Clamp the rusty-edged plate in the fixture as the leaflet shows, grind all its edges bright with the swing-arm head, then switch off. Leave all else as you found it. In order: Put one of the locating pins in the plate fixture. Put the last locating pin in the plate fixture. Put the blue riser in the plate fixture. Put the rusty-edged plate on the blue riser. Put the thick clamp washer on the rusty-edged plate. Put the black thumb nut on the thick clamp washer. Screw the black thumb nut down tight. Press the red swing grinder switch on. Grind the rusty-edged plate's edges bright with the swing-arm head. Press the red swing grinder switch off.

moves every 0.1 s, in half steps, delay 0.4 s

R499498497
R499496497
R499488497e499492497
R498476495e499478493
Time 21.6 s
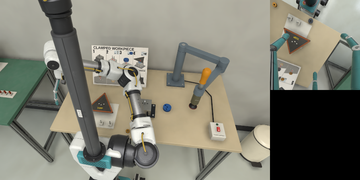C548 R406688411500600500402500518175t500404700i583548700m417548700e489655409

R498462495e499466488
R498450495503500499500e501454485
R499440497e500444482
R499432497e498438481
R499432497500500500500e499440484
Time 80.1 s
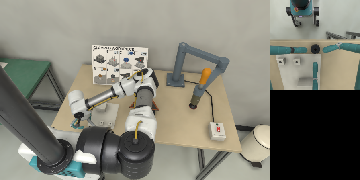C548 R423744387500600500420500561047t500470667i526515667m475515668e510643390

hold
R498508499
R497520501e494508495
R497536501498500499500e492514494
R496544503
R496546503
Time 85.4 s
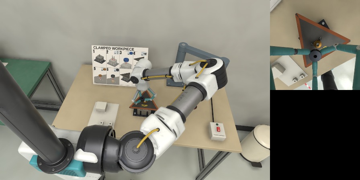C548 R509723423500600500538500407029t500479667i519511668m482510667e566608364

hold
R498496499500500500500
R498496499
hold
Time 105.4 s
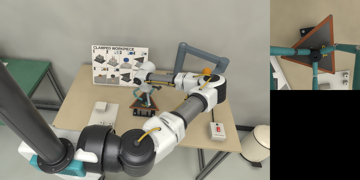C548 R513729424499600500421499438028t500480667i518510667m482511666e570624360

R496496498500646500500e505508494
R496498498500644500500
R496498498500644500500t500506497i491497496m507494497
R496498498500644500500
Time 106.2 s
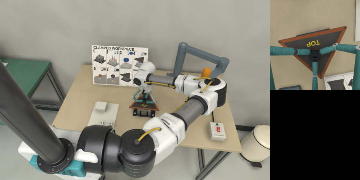C548 R513730424500600500442500582028t500480667i518510667m482510666e571627359

R496498498500644500500
R496498498501644498500e503514495
R497498496501646498500
R497498496500646500500
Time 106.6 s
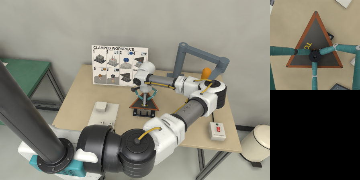C548 R513730424500600500520500598028t500480667i518510666m481510667e571630359

R497498496500646500500e504512493
R497498496500642500500
R497498496500608500500
R497498496500564500500
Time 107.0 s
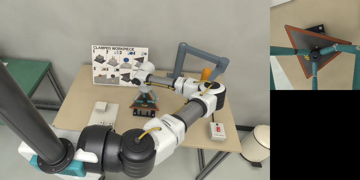C548 R513730424500600500585500553028t500480666i518511666m481510667e571631358

hold
hold
hold
hold
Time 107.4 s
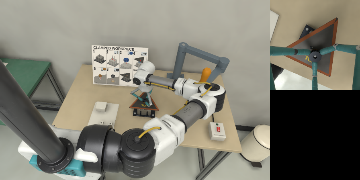C548 R513730424500600499599500483028t500480666i518511666m481510667e571634358

Rt500503499i495498498m505497498
Rt500501500i499499500m501499500
Rt500499500i501500500m499500500
Rt500498500i501501500m498501500
Ri501501500m498501500
R496498498t500497500i501501500m498501500
Ri501501500
Ri501501500
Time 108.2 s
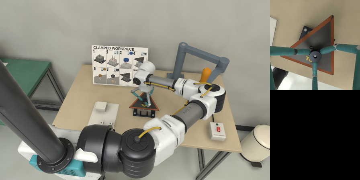C548 R513730424500600500597500477032t500478667i520511667m480511667e572634358

R498496499501482498500
R498496499501438498500e503490499
R498496499500392500500m499501500
R496498498500362500500t500499500i501500500
R496498498500350500500e502484501
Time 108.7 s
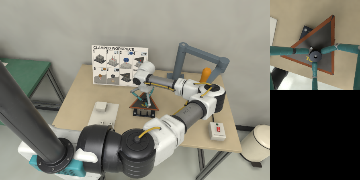C548 R513730424500600500597500477036t500475667i521513667m478512667e572634358

R497498496500346500500
R498496499500346500500
R498496499500346500500e502484501
R498498499500346500500
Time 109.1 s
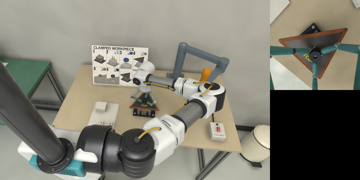C548 R513730424500600500594500533038t500475667i522513667m478513667e571633358

R498498499500344500500
R496498498500344500500e498488504
R496496498500344500500
R496496498500346500500
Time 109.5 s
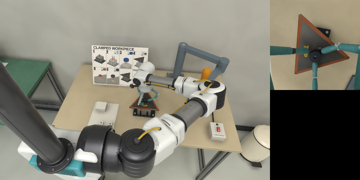C548 R513730424500600500536500593039t500474667i522513667m477513667e571630359

R499498497500346500500e498488504
R498498499500346500500
R498498499500344500500
R497498496501344498500e498486504
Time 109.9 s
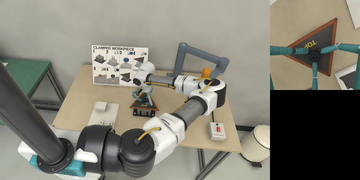C548 R513730424500600500451500587039t500474667i522513667m477513667e571628359

R497498496501344498500
R496496498500346500500
R498498499500346500500e499488502
R498496499500346500500
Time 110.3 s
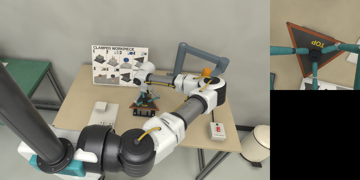C548 R513730424499600500402499519039t500474667i522513667m477513667e571626360

R499498497500346500500
R497496496500344500500e499486502
R496498498500344500500
R498496499500344500500
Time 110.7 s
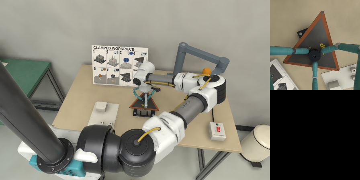C548 R513730424500600500422500437039t500474667i522513667m477513667e570624361

R498498499500346500500e500490500
R498496499500364500500
R496498498502408501500
hold
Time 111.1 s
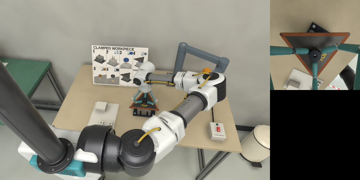C548 R513730424500600500498500400039t500474667i522513667m477513667e570622361

hold
R499498497500496500500
hold
hold
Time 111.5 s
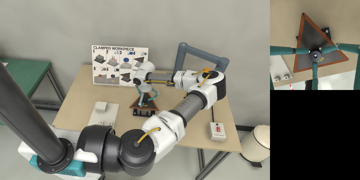C548 R513730424500600500563500422039t500474667i522513667m477513667e569621362

Rt500501500i499500500m501500500
Rt500504500i496498500m504498500
hold
Rt500504500i496498500m504498500
Rt500504500i501500500m504498500
Rt500500501i499500500m500500501
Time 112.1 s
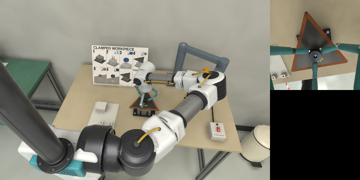C548 R513730424500600500566500424038t500474667i522513667m478513667e570621361

Rt500502498i496498498m503498498
Rt500505497i492495497m505496497
R498498499501502498500
R496498498501536498500m506497497
R496496498500580500500e500506500
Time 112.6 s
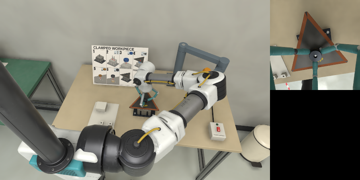C548 R513730424500600500565500424031t500479667i520512667m482511667e570621362

R496498498500618500500i494497497
R498498499500636500500i493497497
R499498497500642500500e505510494
R499496497500642500500t500506497i492497496m506495497
R497498496500644500500i491496496m507495497
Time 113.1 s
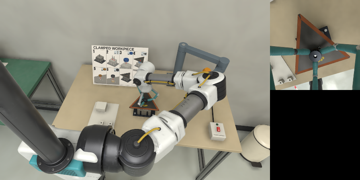C548 R513730424500600500545500411029t500479667i519510667m483511667e570621361

R497498496500644500500t500507497e501510498
R497498496500644500500i491496496m508495496
R497496496500644500500
R497498496500644500500e501512498
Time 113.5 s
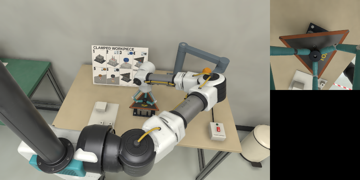C548 R513730424499600500469500405029t500479667i519510667m482510667e570623361

R497498496500644500500
R496498498501644498500
R496496498500644500500e501512498
R496496498500644500500
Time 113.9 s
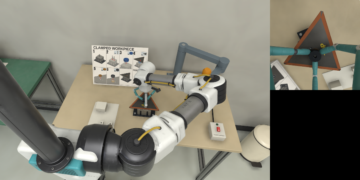C548 R513730424499600500410499457029t500479667i518510667m482510667e570624360

R496498498500644500500
R496498498500644500500e501510498
R496498498500644500500
R496496498500644500500
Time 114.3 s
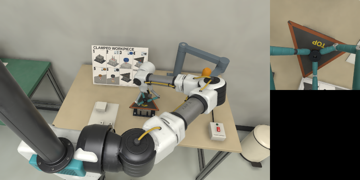C548 R513730424500600500407500536029t500479667i518510667m482510667e571626360

R496496498500644500500
R496498498500644500500e503514495
R496498498500644500500
R498498499501644498500
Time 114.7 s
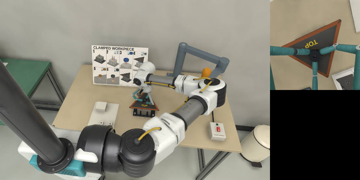C548 R513730424500600500462500592029t500479667i518510667m482510667e571628359

R498498499501644498500e502510496
R498498499501644498500
R498496499500644500500
R498498499500644500500e504512493
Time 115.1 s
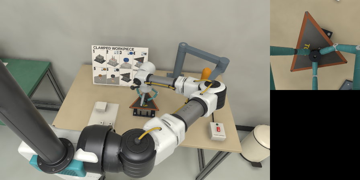C548 R513730424499600500540500592029t500479667i518511667m482510667e571630359

R498498499500640500500
R498498499500608500500
R498498499500564500500
Rt500506498i493497497m507495497
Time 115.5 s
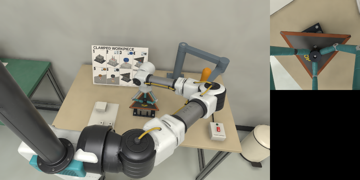C548 R513730424500600500594500534029t500479667i518511667m482510667e571632358

Rt500504498i495497498m505496498
Rt500505498i494497498m506496497
Rt500506497i493496497m507496496
Rt500504498i496498498m504497498
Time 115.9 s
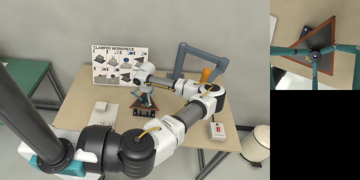C548 R513730424500600500598500480029t500479667i518511667m482510667e572634358

Rt500501500i499500500m501499500
Rt500499500i501500500m499500500
Rt500498500i501501500m499501500
R498498499t500498500i502501500m498501500
Rt500497500i502502500m498501500
Ri502501500m498501500
Ri502501500
R496496498500482500500m499501500
R498496499500438500500
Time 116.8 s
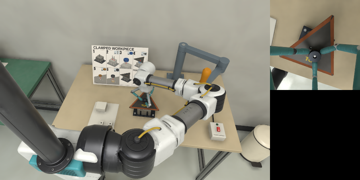C548 R513730424500600500597500477034t500477667i520512667m479511667e572634357

R498498499500392500500e502486501
R499498497500362500500
R496498498500350500500
R497498496500346500500e501482503
R496498498500346500500
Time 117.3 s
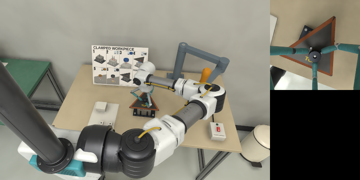C548 R513730425500600500599500487038t500475667i522513668m478513667e572634358

R498496499500344500500
R496496498500344500500e498490504
R498496499500344500500
R498498499500346500500e498486504
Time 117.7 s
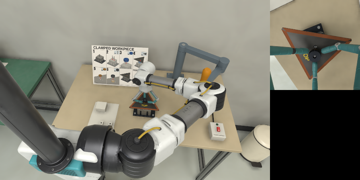C548 R513730424500600500585500553038t500475667i522513668m478513667e571632358

R496498498500346500500
R496498498500346500500
R497498496500346500500e498488504
R497496496500344500500
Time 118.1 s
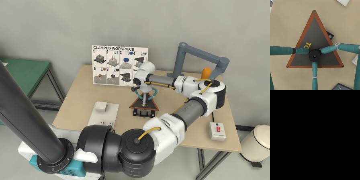C548 R513730425500600500503500600038t500475667i522513668m478513667e571629359

R498496499500344500500e498486504
R498498499500344500500
R498498499500346500500e498486504
R498498499500346500500
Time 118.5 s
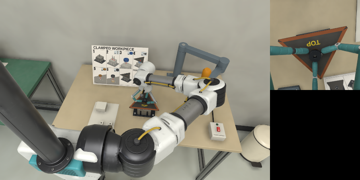C548 R513730424500600500426500567038t500475667i522513668m478513667e571628360

R497496496500346500500
R497498496500346500500e499488502
R497498496500344500500
R498498499502344501500
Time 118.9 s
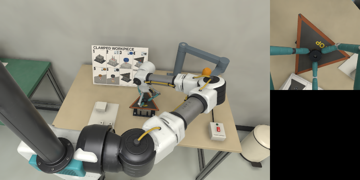C548 R513730425500600500401500486038t500475667i522513668m478513667e570625360

R498496499502344501500e499488502
R498498499500346500500
R499496497500346500500
R496496498500364500500
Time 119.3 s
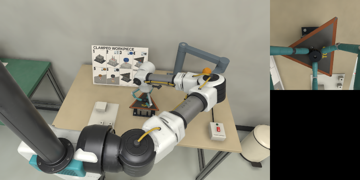C548 R513730424500600499447500415038t500475667i522513668m478513667e570623361

R496496498500408500500
R496498498500452500500
hold
hold
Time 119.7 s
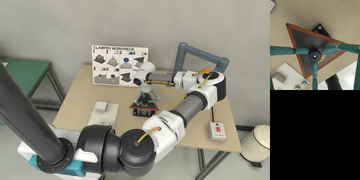C548 R513730424500600500531500405038t500475667i522513668m478513667e570621362

hold
R499498497t500501500i499499500m501499500
Rt500505500i496497500m504498500
hold
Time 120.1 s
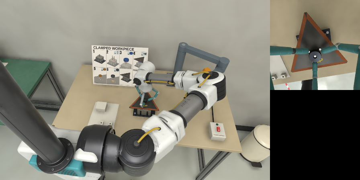C548 R513730425500600500566500425038t500475667i522513668m478513667e569621362

Rt500505500i496498500m504498500
Rt500499500i499500500m500501500
Rt500506496i492496496m508496496
Rt500514491i483490490m517490490
Rt500519488i479488486m522487486
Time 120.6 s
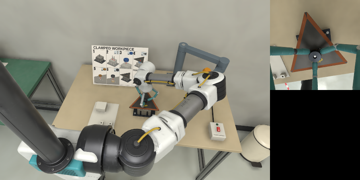C548 R513730424500600500566500425031t500479668i519511668m481511668e570621362

R496496498500504500500t500518490i481489488m520488488
R498496499503536499500t500517491m519489489e500498500
R498494499503580499500i481488489
R498494499502616501500
R499496497500634500500e505510494
R499496497500640500500
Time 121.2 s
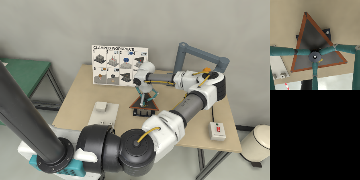C548 R513730424500600499566500425027t500480665i517510666m483510666e569621362

R499496497500642500500t500518490i479487487m521487487e505506496
R496496498500642500500t500519489i478486486m522486486
R497496496500642500500
R496494498500644500500e502506496
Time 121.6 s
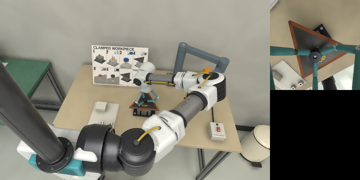C548 R513730425500600500519500402027t500481665i517510666m483511666e570622361

R496496498500644500500
R496496498500644500500
R497496496500642500500
R497496496500642500500e505508494
